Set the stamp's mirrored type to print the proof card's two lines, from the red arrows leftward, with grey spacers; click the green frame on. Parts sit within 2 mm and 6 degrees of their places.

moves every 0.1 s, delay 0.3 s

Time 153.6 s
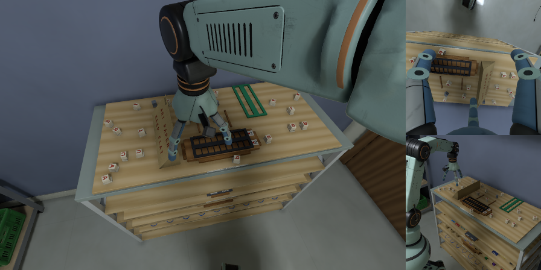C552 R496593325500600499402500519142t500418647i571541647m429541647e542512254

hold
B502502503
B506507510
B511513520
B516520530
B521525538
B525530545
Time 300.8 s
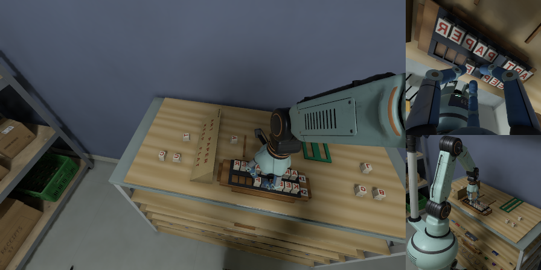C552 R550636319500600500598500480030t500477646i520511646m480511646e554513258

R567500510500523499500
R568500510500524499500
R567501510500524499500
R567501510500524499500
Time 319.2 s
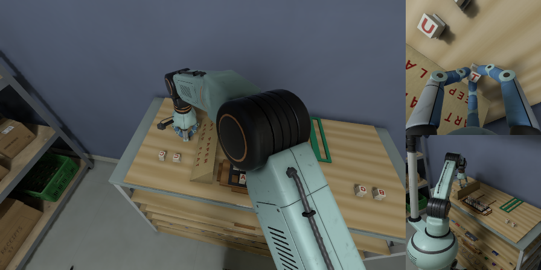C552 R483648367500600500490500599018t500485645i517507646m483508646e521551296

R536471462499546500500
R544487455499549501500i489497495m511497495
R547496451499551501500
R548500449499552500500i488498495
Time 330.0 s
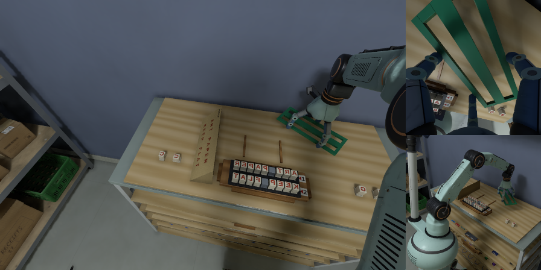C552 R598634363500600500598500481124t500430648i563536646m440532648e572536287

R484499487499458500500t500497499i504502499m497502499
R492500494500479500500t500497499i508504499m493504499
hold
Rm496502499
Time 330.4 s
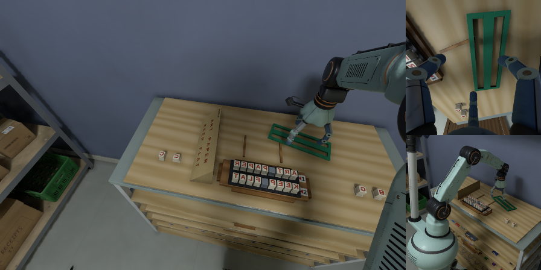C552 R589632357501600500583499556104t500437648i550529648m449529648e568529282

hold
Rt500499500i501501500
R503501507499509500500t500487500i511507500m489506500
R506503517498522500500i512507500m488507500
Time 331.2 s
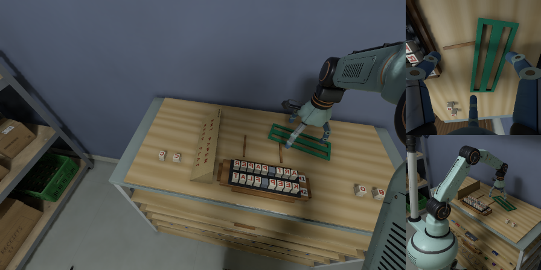C552 R589633359501600499581500558136t500424647i566538647m434538647e568531284

R502514504499518500500
R501506501500507500500
hold
R500500500500500500500
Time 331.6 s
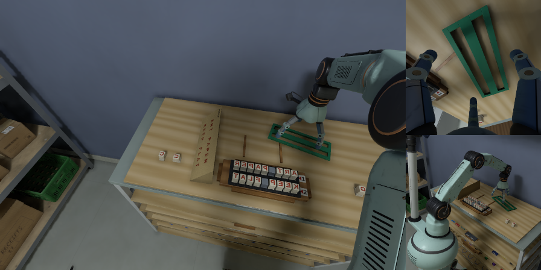C552 R591639365498600494599502511142t500420647i569540647m430540647e570540292

R500500500
hold
R499507500
R499517499
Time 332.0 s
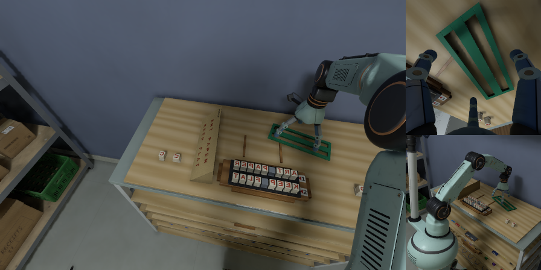C552 R591641365498600494600502504142t500420647i569540647m430540647e571541292

R499521499
R500518499
R500511500
R500505500
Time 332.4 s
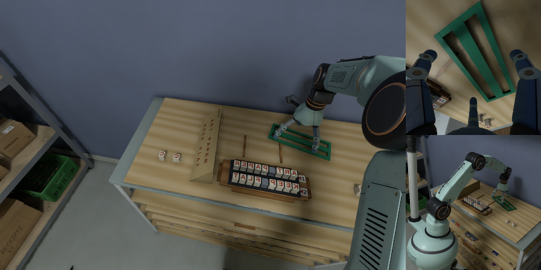C552 R591644365498600494600502504142t500420647i569540647m430540647e571542293

hold
hold
hold
R500501500500499500500
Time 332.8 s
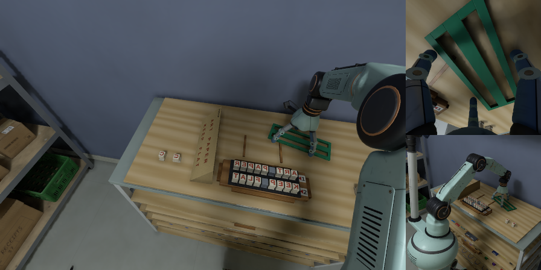C552 R591650364498600494600502504142t500420647i569540647m430540647e571544295

R499504499
R499506499
R499505499
R500500500
hold
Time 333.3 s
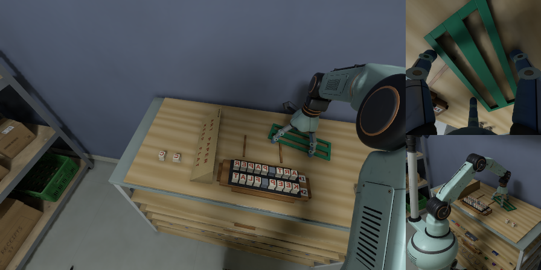C552 R590651364498600494600502505142t500420647i569540647m430540647e571544295

Ri499499500
Ri499500500
hold
hold
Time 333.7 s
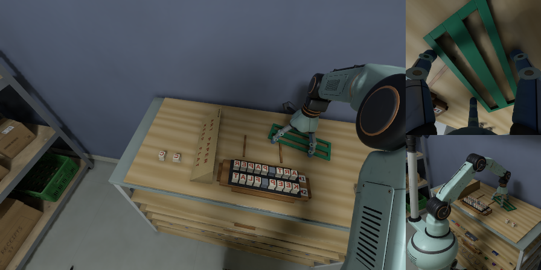C552 R590651364498600494600502505142t500420647i570540647m430540647e571544295

Rt500505500i495497500m504498500
Rt500512500i489494500m510494500
Ri489494500
Rt500506500i496498501m503498500
Rt500501501i492495503m505498502
Rt500508503i483490505m514493504
Rt500514503i477486504m521489504
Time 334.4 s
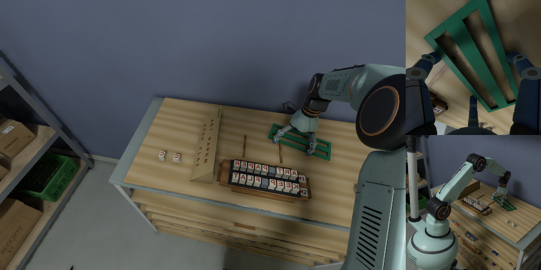C552 R590651364498600494600502505128t500429647i563537646m438535647e571545295

Ri477486503m519491502
Rt500515501i475484502m518494501
Ri474483501m517497500
Ri476484502m516499500
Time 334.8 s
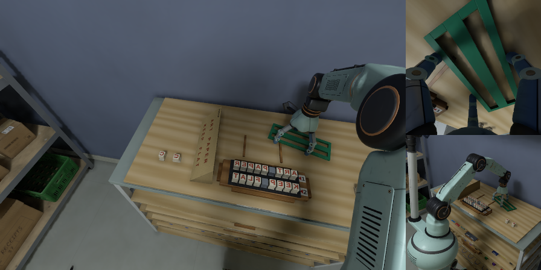C552 R590651364498600494600502505123t500431648i563536647m442531649e571544295

Rt500511501i479485502m514500500
Rt500508500i482486502m511503500
Rt500506500i484487502m509504500
Rt500505501i484491503m507498501
R500499500t500504501i485492503m506498501
R499488499i486492503m505498501
R498474498t500504501m505500501
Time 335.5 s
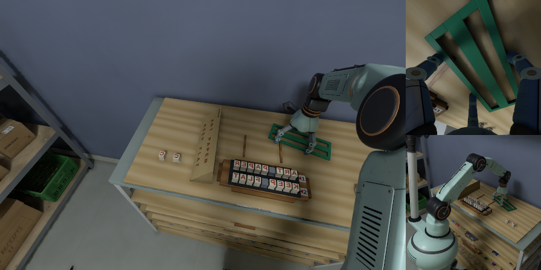C552 R590651364498600494600502505121t500433648i564536646m444531649e571544295

R490466490500498500500i488492502
R480465480501496500500t500504500i489493502
R471472472502494499500m505501500
R466481467502493499500t500503500
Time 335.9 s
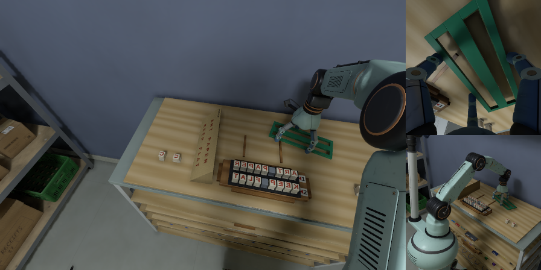C552 R590645364498600494600502505121t500432648i563537647m442530649e571542293

R463489464501493499500
R464495464501493499500
R464498464502493500500i490493502
R464499464502493500500
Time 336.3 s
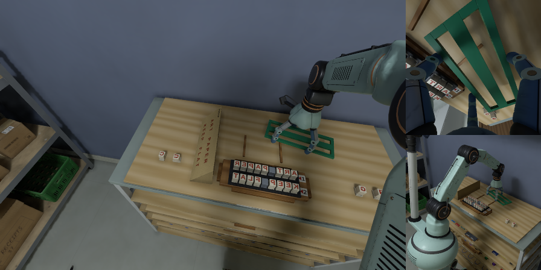C552 R579634353499600497599501513122t500432647i563537647m442530648e564527280

R463500463501492500500
R464502464501493500500
R467504467501495500500
R472507472501496500500
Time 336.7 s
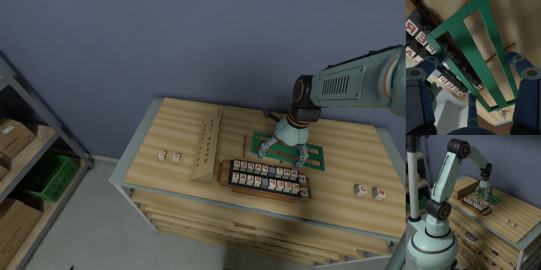C552 R563632337501600500597499524122t500431647i563537647m442530648e557517267

R480511481
R489513490
R496509496
hold
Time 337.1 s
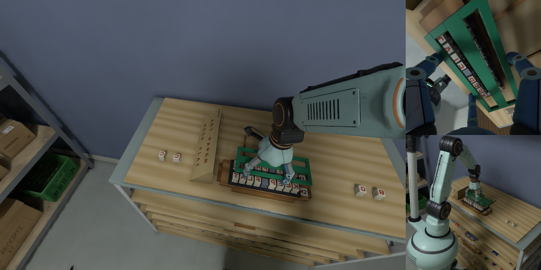C552 R549634323502600502595498532122t500431647i563537647m442530648e553512257

hold
hold
R500501500
R499503500
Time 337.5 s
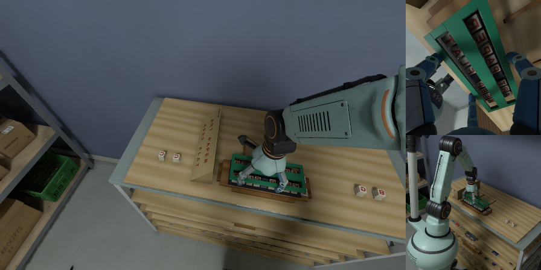C552 R546638320501600502594498533122t500431647i563537647m442530648e553513257

R499505499
R500505499501499500500
R500505499
R500505500
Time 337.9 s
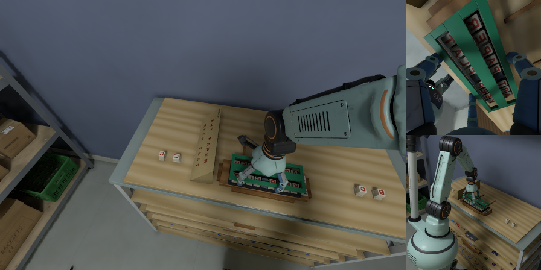C552 R546638320501600502594498533122t500431647i563537647m442530648e553513258

R500505500
R500505500
R500505500m505502501
R500506500
